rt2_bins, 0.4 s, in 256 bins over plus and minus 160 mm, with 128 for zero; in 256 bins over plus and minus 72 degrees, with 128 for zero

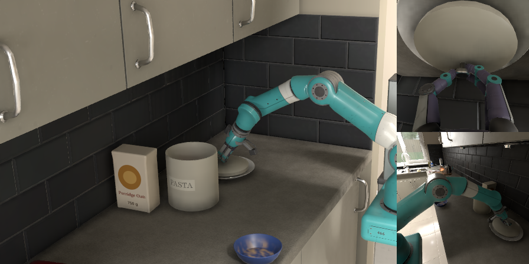R -12 -616 58, -15 -53 -83, 99 -12 -11, 14, tips 0 -18 122, 10 10 123, -10 11 123. Camera 1725 308 846, -81 -48 -33, -49 87 -4

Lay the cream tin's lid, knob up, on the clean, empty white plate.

0 128 128 130 128 128 128 211 128 112 134 128 141 133 128 139 132
